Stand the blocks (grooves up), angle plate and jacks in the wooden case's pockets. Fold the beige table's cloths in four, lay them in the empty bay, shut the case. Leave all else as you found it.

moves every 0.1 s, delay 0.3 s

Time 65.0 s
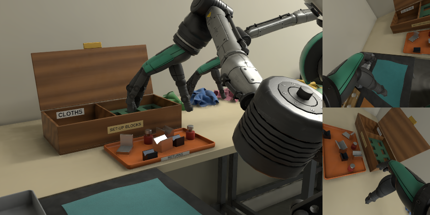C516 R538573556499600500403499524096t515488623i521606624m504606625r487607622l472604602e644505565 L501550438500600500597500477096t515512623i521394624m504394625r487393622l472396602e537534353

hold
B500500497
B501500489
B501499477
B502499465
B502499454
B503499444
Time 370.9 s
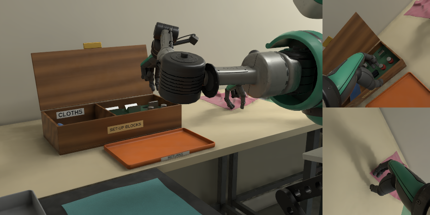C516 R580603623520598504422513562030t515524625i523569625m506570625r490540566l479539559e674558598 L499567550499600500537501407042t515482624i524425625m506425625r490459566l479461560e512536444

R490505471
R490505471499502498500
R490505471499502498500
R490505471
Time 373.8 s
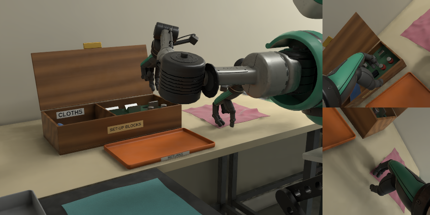C516 R559603566520598501432513572031t515524625i524570625m506570625r490540566l479539559e641566586 L499567550499600500537501407041t515482624i524425625m506425625r490459566l479461560e512536444

R510482516500504503500m500504500e514478514 L505500504
R514489523500504503500e520486513 L509500508m500499500
R515493527500503503500 L514500511500499499500
R517498529500503502500 L520501516499498499500
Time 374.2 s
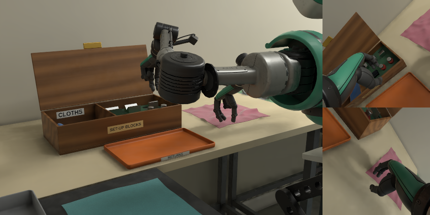C516 R561598568518598500434512574035t515523624i524573626m506571625r490540566l479539559e643560590 L499567550499600501537501407034t515476624i524427625m506427625r490460565l479461559e512536444

R517498529501504502500 L524500520500497500500
R516498529501504503500 L526499522500497500500
R516498530501503503500 L525500521500497500500
R516499530500503503500 L525501521500498500500
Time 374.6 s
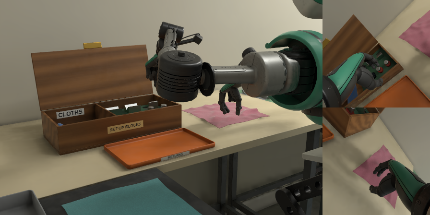C516 R566594578514599500437509577039t515520625i524574626m506574625r490540566l479539559e653557595 L504567555500600500539500408039t515480624i524426625m506426625r490460566l478461560e510536448

R517499529500504503500 L525503522500498500500
R516499529500504503500e525496504 L524505522500498500500
R516498529501503502500e524497503 L522508522500498500500
R516498529501503502500e523502501 L520511522501498501500
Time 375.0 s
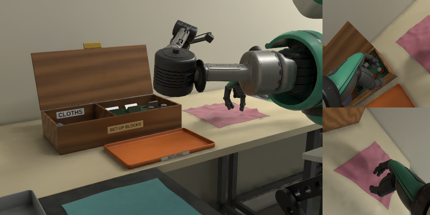C516 R573594590510600500440506580039t515520625i524574626m506574625r490540566l479539559e663557597 L514567563500600500542500409039t515481624i524426625m506426625r490460566l478461560e508535458

R516499529501504503500 L520512523e501499528
R517498530501504503500 L520513523500498500500e501499526
R517498529501503503500 L520512523500498500500e503498529
R517499528500503503500 L520514522501498500500e504503529
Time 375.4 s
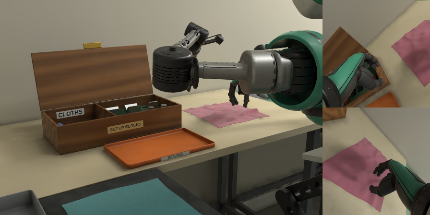C516 R579593602506600500444504583039t515520625i524574626m506574625r490540566l479539559e673557598 L523570572500600501545501411039t515481624i524426625m506426625r490460566l478461560e507536469

R515501528500504503500 L520512523e505504528
R513506525 L520513522501498500500e506504528
R510513520501502501500 L520513522
R507518514 L518516520
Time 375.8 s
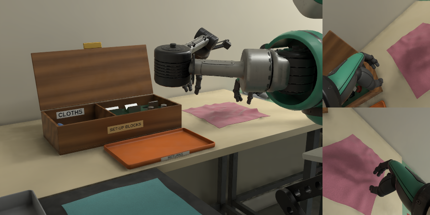C516 R585593614502600501448501585039t515520625i524574626m506574625r490540566l479539559e682556598 L531575582499600501547501412040t515481624i524426625m506426625r490460566l478461560e508536481

R503518509 L515518517500499501500
R501513504 L511523513
R501509502 L508527509
L505530505
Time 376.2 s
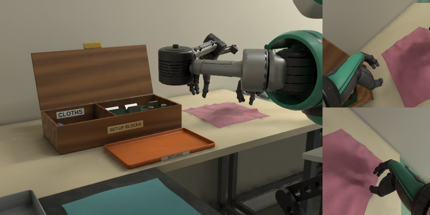C516 R590597622500600501451499587039t515520625i524574626m506574625r490540566l479539559e687557597 L539581590499600501549502413040t515481624i524426625m506426625r490460566l478461560e511537492

L503530503
L503527503e502509503
L502522502e502506503
L501514502
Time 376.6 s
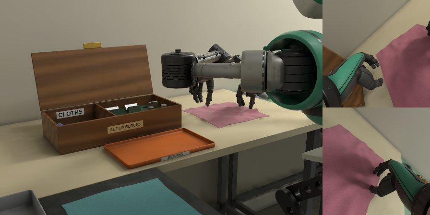C516 R590601624500600501451499587039t515520625i524574626m506574625r490540566l479539559e688559596 L542591595498600501549502413040t515481624i524426625m506426625r490460566l478461560e513542497

L501509500
L501504500
hold
hold
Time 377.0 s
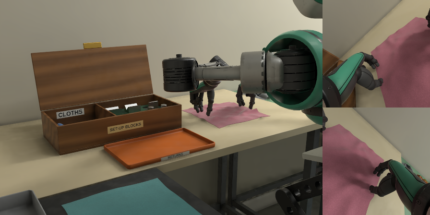C516 R590601624500600501451499587039t515520625i524574626m506574625r490540566l479539559e688559596 L543600596499600501549502413040t515481624i524426625m506426625r490460566l478461560e514545498

hold
R501501501t500498500i500501500m500501501 L500501501
R501502503m500501501 L501503502
R501503504m500501500 L501504503
R501503503 L501504503
hold
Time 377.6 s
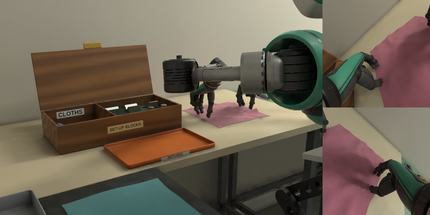C516 R590602624500600501451499587039t515520625i524574626m506574625r490540566l479539559e688559596 L543602596499600502549502413040t515481624i524426625m506426625r490460566l478461560e514546498

hold
hold
R500500500
R500502500 L500502500
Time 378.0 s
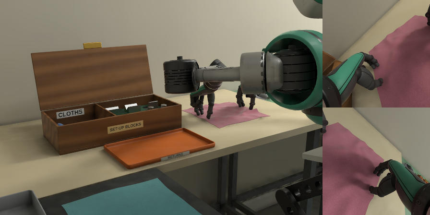C516 R591603625500600501451499587041t515519625i524575626m506575625r490540566l479539559e688559596 L544603597499600501549502413040t515481624i524426625m506426625r490460566l478461560e514546499

R500504500 L500504500
R500504500 L500505500
R500504500 L500505499
R500505500
L500505500t500500501
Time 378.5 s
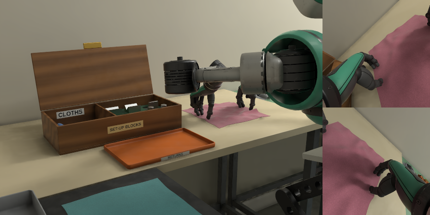C516 R591604625500600501451499587041t515519625i524575626m506575625r490540566l479539559e688559596 L543604597499600502549502413040t515481624i524426625m506426625r490460566l478461560e514547499

Lt500500501
L500506500
hold
R500505501500500500500t500503500i500496500m500497500 L499506500t501498500i500502500m500502500
Rt500505500i500494500m500495500 L499505500t501496500i500504500m500505500
Ri500494500
Rt501505500i500494500m500495500 Li500504500m500505500
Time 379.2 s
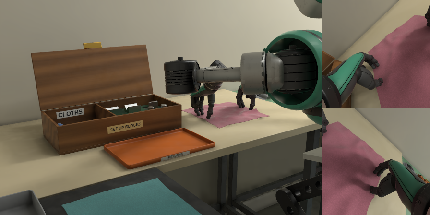C516 R591604625500600501451499587041t515519624i524575626m506575625r490540566l479539559e688560596 L544604597499600502549502413039t514480624i524426625m506426625r490460566l478461560e515547500

Rt501505500i500494500m500495500 Lt501496500i500504500m500505500
Rt501505500i500493500m500495500 Li500504500
Rt501506500i500493500m500495500 Lt501496500i500504500m500505500
R500505501t501506500i500493500m500495500 L499506500t500496500i500504500m500505500
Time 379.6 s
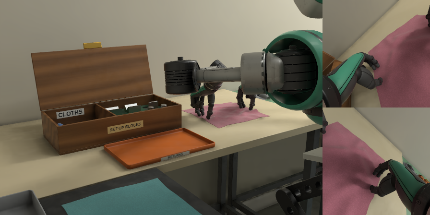C516 R590604625500600501451499587033t514521625i524569626m506570625r490540566l479539559e688560596 L544604597499600501549502413033t514478624i524430625m506431625r490460566l478461560e515547500

Rt501506500i500493500m500495500 Lt500495500i500504500m500505500
Rt500506499i500493499m500495500 Li500504500m500505500
Rt500506499i500493499m500495500 Lt501495500i500504500m500505500
Rt500506500i500493500m500495500 L498505501t501494500i500504500m500505500
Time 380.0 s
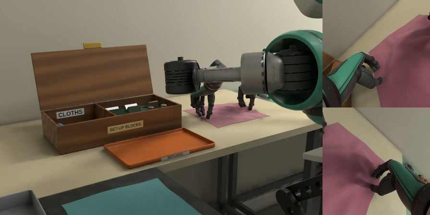C516 R590604625500600501451499587022t515525625i524561626m506563625r490540566l479539559e688560596 L544604597499600502549502413025t514476624i524435625m506437625r490460566l478461560e515547500

Ri500495500m500495500 Lt501494500i499504500m500505500
Rt501504500i500495499m500495500 Lt501494500i499504500m500505500
Rt501506500i500496499m500495500 Lt501494500i500504500m500505500
Rt501507500m500495500 L499506500t501494500i500505500m500505500
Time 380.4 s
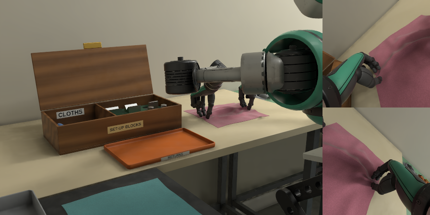C516 R590604625500600501451499587008t514531624i524552626m506557625r490540566l479539559e688560596 L544604597499600502549502413017t514473624i524440625m506442625r490460566l478461560e514547500

Rt501502500m500495500 Lt501494500i500505500m500505500
Rt501504499m500499499 Lt501493500i500505500m500505500
Rt502517495i497492497m500493496r500500499l500500499 L499506500t500493500i500505500
Rt503529488i495486494m499488493r500500497l500500497 Lt500497499i500506499
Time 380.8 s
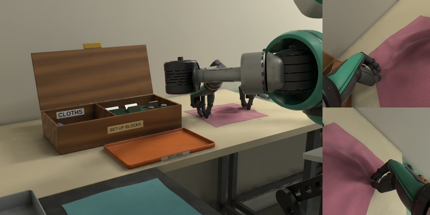C516 R590604625500600501451499587001t514534625i525549625m506551626r490540566l479539559e688560596 L544604597499600502549502413006t514468625i524445625m506448626r490460566l478461560e514547500

Rt505537482i493483491m498484490l501500497 Lt501488496i499505498m499506497r500500499l500500499
Ri495482491r500500497 L500506500t502475491i497510496m498512494r500500497l501500497
Rr500500497l501501498 Lt504463484i495514494m498517490
Rl500500498 Lt505460482i495515493m497518489r500500497l501499497
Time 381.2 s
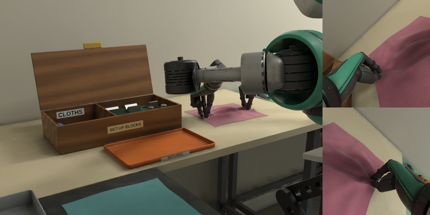C516 R590604625500600501451499587000t514536625i523549625m507550625r490540565l479539558e688560596 L544603597499600502549502413001t515466626i524450626m507451627r490460566l478461560e514547500

Rr500500497l500500498 Lt505461481r500500497l501500497
Rr500500497l500500498 Li496515492r500500497l501500498
Rm498485491l500501498 Lt505461481i497516492r500500497l500500498
R499501501r500501497l500501498 L499501501r500500497l500500498
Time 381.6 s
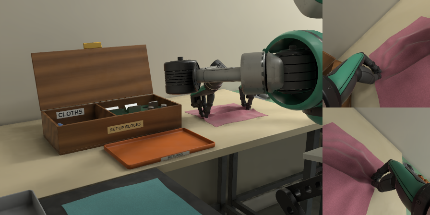C516 R591604625500600501451499587000t515537625i524548625m507550625r490540561l479540555e688560596 L544604597498600502549503413000t515465625i522452625m507452626r490460563l479461557e515547500

Ll500500498
Rl500501499 L500501502r500499497l500499498
Rr499501499l500501499 L500501501i496517492
Ll500499499
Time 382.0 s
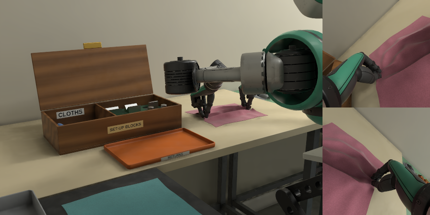C516 R590604625500600501451499587000t515537624i524548625m506549625r490540558l479540553e688560596 L544604597499600502549502413000t516464625i523451625m506456624r490460560l479461554e514547499

Rr499501499l500501499 Lr499499499l500499499
Rr500502499
R501500500 L500501500r500499499l500499499
R501499500 L500500500r500499499
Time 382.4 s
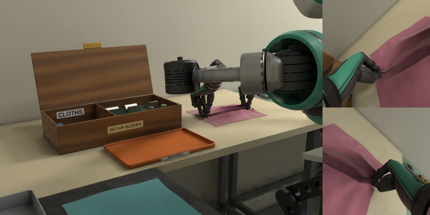C516 R590604625500600501451499587000t515537624i524548625m506549625r490542556l478542551e688560596 L544603597499600502549502413000t516464626i523451625m506456624r490459557l478459552e515547500

R500497500 L500498500
R500494500 L500495499r500499499
R500491500500500501500 L500492499
R500489500 L500490500
R500488500 L500489500m499509493
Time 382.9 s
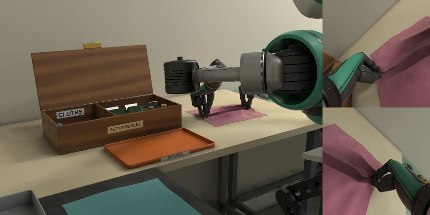C516 R590603625500600501451499587000t515537624i524548625m506548625r490543556l478542551e688559596 L544603597499600502549502413000t516464626i523451625m506457624r490458556l478458551e515547500

R500488500 L500489500t505474485m499504497
R500490500501500500500 L500490500m499503498
R500492500 L500492500
R500494500 L500495500t501503501i500500499m501487506r500501502l501501502
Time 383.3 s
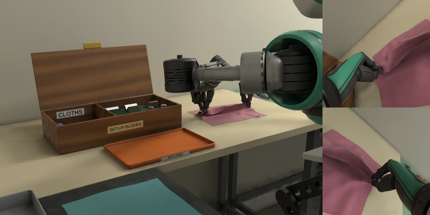C516 R590599625499600501451499587000t515537624i524548625m506548625r490543556l478542551e688558596 L544599597499600502549502413000t514452622i523452625m505464618r490457556l478458551e514545500

R500496500 L500497500r500501505l501501504
Lt501500500i499503499m501490505r500502506l501502505
L500499500t502481491i495514494m500500499r499499500l500499500
Lt501488494i496511495m500498501r500499497l500499498
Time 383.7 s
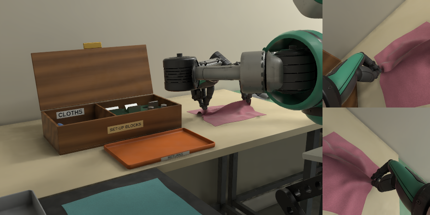C516 R590596625499600502451498587000t515537624i524548625m506548625r490543556l478542551e688557597 L544596597499600502549502413000t515452622i525449626m505462619r490458557l478459552e514544499

Lt499499499i499505498m500493504r500499497
Lt499506501i500503499m500490506r500499497l500499498
Li500502500m499490506r500499499l500500499
L500500500500501499500t498513502i500495501m499483507r500501502l501501501
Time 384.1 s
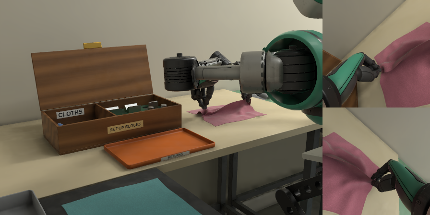C516 R590596625499600502451498587000t515537624i524548625m506548625r490543556l478542551e688557597 L544596597499600502549502413000t515450621i524448626m505461619r490458558l478459553e514544499

L501499501t498524503i501485501m499474507r500503506l501501503
L500499501501502500500t498528502i502480500m499474505r500503506l500501504
R500500500500500501500 L501498502501503500500i501482499m501480501r500501506l500501503
L501498503500504500500i499489499r500500504
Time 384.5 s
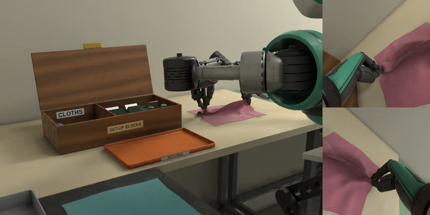C516 R590596625499600502451498587000t515537624i524548625m506548625r490543556l478542551e688557597 L544596597499600502549502413000t516456622i525446627m504452623r490458558l479459552e514544499

L501497504500504500500i498496499r500500502l500500502
L501498504500504500500m501498499r500500502l500500502
L501498503500503500500i499500499r500500501
L501499502500502500500t501499501i499501499m501500499l500500502
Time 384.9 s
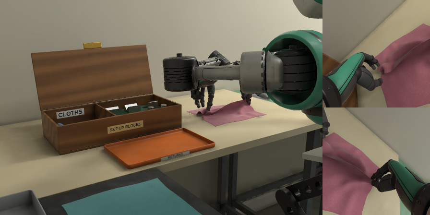C516 R590596625499600502451498587000t515537624i524548625m506548625r490543556l478542551e689557596 L544595598499600502545502411040t514481624i525425627m505426626r490460565l479460556e514544499

hold
hold
Ll501501501
hold
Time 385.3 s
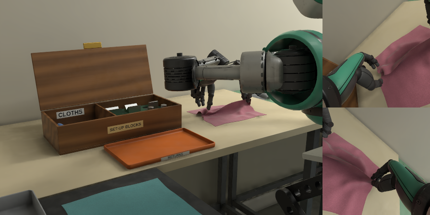C516 R590596625499600502451498587000t515537624i524548625m506548625r490543556l478542551e689557596 L544595600499600502542502409041t515481624i524426625m506426625r490460566l478460559e514544500

hold
L500501500
L500504500
L501508501
L501512501
L501514501
L501514501e501502502
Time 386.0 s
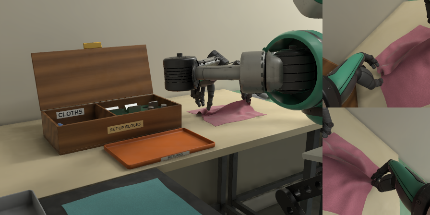C516 R590596625499600502451498587000t515537624i524548625m506548625r490543556l478542551e689557596 L544595600499600502542502409040t515481625i524426625m506426625r490460566l479461560e514544500

R500499499 L501510501
L501506501
hold
hold
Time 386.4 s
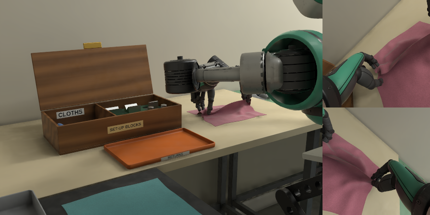C516 R590596625499600502451498587000t515537624i524548625m506548625r490543556l478542551e689557596 L545601600499600502542502409040t515481625i524426625m506426625r490460566l479461560e515546500

R500500500 L500500499
hold
hold
hold
L500501500
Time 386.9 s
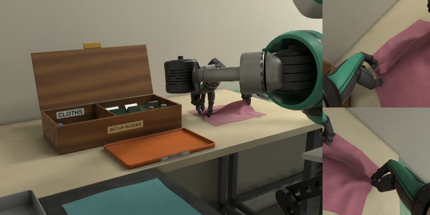C516 R590596625499600502451498587000t515537624i524548625m506548625r490543556l478542551e689557597 L545602600499600502542502409040t515481625i524426625m506426625r490460566l479461560e515546501

L500502500
L500503500
L500503500
L500503500
L501503500
L500504500
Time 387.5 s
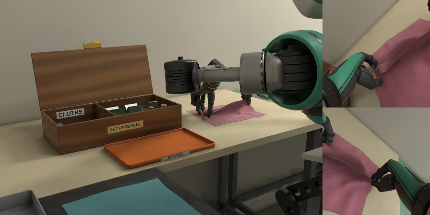C516 R590596625499600502451498587000t515537624i524548625m506548625r490543556l478542551e689557597 L545603600499600502542502409040t515481625i524426625m506426625r490460566l479461560e515547501

Lt500505500i500495500m500495500
Lt501512499i500490500m500490500
L500503499t501513499
Lt501513500i500494500
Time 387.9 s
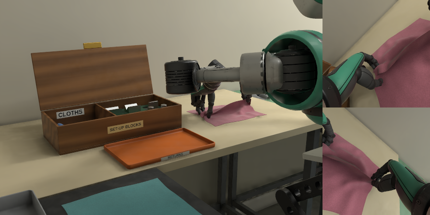C516 R590595625499600502451498587000t515537624i524548625m506548625r490543556l478542551e689557597 L545604600499600502542502409040t515481624i524426625m506426625r490460566l479461560e515547501

Lt500510500
L500503499
Lt500508500i500496500m500495500
Lt500513499i500490500m500490500
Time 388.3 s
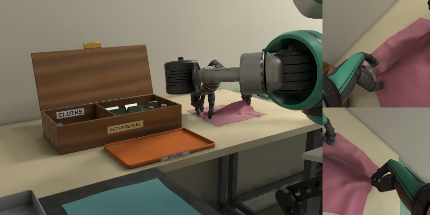C516 R590596625499600502451498587000t515537624i524548625m506548625r490543556l478542551e689557597 L545604600500600502542502409059t515491624i524417625m506417625r490460566l479461560e515547501

Lt501513499m500488500
Lm500490500
L500503500m500492500
Lt500501500
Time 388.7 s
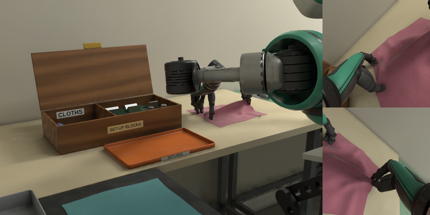C516 R590596625499600502451498587000t515537624i524548625m506548625r490543556l478542551e689557597 L545604600500600502542502409074t515500624i524412625m506412625r490460566l479461560e515547501

Lt500499500
Lt500498501i500501500
Lt500491502i500503501m500503501r500500499l500500499
Lt500486503i500506501m500506501r500500497l500500497
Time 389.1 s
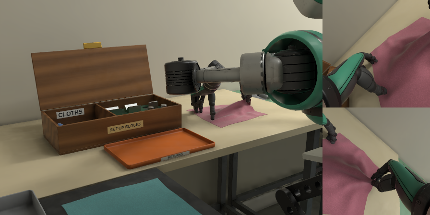C516 R590596625499600502451498587000t515537624i524548625m506548625r490543556l478542551e689557597 L545604600499600502542502409088t515507623i524406625m506403625r490460566l479461560e515547501

Lt500484502i500506501m500507501
Lt500483501i500506500m500507500r500500497l501500497
Lr500500497l501499497
Lt501490500m500503500r500500497
L499505500t501495500i500502500m500502500r500500497l500500498
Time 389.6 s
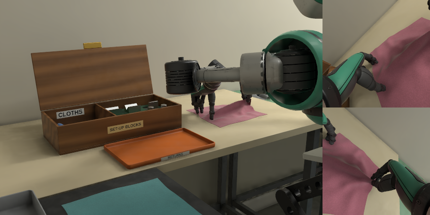C516 R590595625499600502451498587000t515537624i524548625m506548625r490543556l478542551e689557596 L545604600500600502542502409073t515499625i524412626m506409626r490460564l479461557e515547501

Lt501497500r500500497l500500498
Lt501499500r500499498l500499498
Lt501500500r499498500l500499500
L499504499l500500501
L499503499i500499500r500499502l500501503
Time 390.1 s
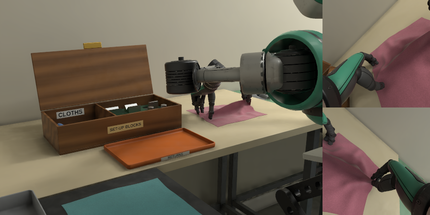C516 R590596625499600502451498587000t515537624i524548625m506548625r490543556l478542551e689557596 L545604600500600502542502409063t514493625i524416626m506413625r491460559l479460553e515547501

Lr500500503
Lt501490499i500504499m500505499
Lt501477497i499511498m500511498r499500500
Lt502464493i499517497m500517496r500499497l500499498
L500503500t502468492i499518497m500518496l501499498
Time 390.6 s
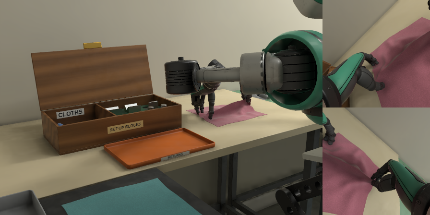C516 R590596625499600502451498587000t515537624i524548625m506548625r490543556l478542551e689557597 L545604600500600502542502409064t515493625i524416626m506413625r490459561l479460556e515547501

Lt502482495i499514498m500513498l501499498
L500501500t500499501i500507500m500506501r500499497l500499498
L500502500t499507504
Lt499509504i501501501m500500502l500500498
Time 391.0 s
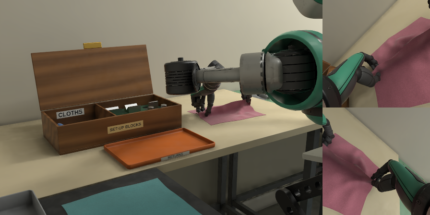C516 R590596625499600502451498587000t515537624i524548625m506548625r490543556l478542551e689557597 L545604600500600502542502409010t517459619i523434623m506433621r490458559l479460554e515547501

Lt499507503m500500502r500499498l500499498
L500503499t499506502i501500502r499500500l500500499
Lr500501501l500500501
Lm500500501r500501502l501501502
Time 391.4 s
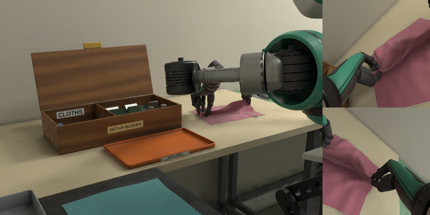C516 R590595625499600502451498587000t515537624i524548625m506548625r490543556l478542551e689557597 L545604600499600503542503409011t516463622i523439623m506436623r490457557l478459552e515548501

Lt500505501i500498500m500499500l501502502
Lt500508502i500494501m500496501r500500502l501502503
L501503499t500510502i500491501m500493501r500502506l500501505
Lt500511502i500490501m500493501r500500505l500501505
Lt500511501i500492500m500494500r500500504
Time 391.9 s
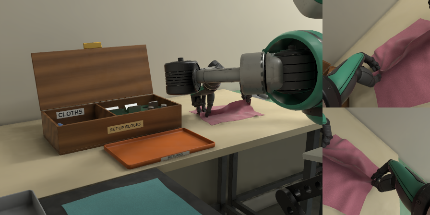C516 R590596625499600502451498587000t515537624i524548625m506548625r490543556l478542551e689557596 L545604600499600503542503409014t515466623i523439624m506436624r490458558l479460553e515547501

Lt500511501i500494500m500496500r500500502
Lt500511501i501497500r500501503l500500502
L500503499t500506501i501500500m500500501
Lt500498501i500504500m500504500
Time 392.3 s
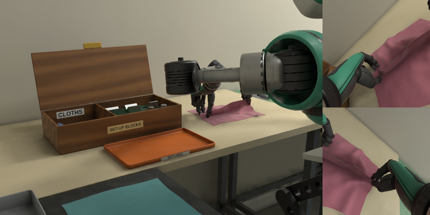C516 R590596625499600502451498587000t515537624i524548625m506548625r490543556l478542551e689557596 L545604600499600502542502409030t515473623i523428625m506429625r490459564l478461558e515547501

Li500505500m500505500
Li500505500m500505500
L499503500t500496500i500505500m500504500
Lt501491498i499504499m500504499r500500499l501500499
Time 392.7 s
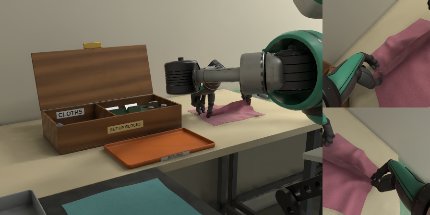C516 R590596625499600502451498587000t515537624i524548625m506548625r490543556l478542551e689557597 L545604600500600502542502409032t515476624i524429625m506429625r490460566l478461560e515547501

Lt502478493i498510497m500509496r500500497l501500497
Lt503472490i498513496m499513495
Lt502482494i499509498m500509497r500500497l501500497
L500501500t500495499i500503500m500503500r500500497l501499497
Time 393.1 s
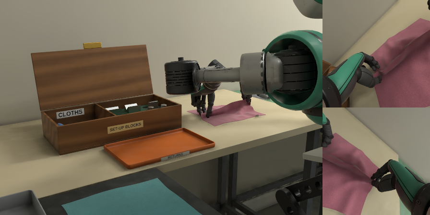C516 R590596625499600502451498587000t515537624i524548625m506548625r490543556l478542551e689557596 L545604600500600502542502409020t515470623i523435625m506435625r490460566l479461559e515547501

Lt500500501i500502500m500501501r500500497
L500502500t499503502i500501501m500500501r500500497l500500498
L500503500t499505502i501500501m500500501r500500497l500500498
Lt499505502
